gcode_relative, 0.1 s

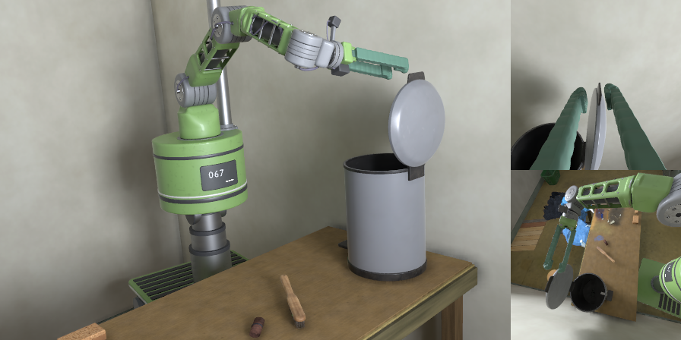R 796 267 639, -5 97 -24, 94 12 31, 34. Camera 1888 -822 739, -84 48 -23, 51 85 -8

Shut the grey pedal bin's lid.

G91 G1 X0.5 Y0.2 Z0.0 A0.3 B0.0 C0.0 S34.4
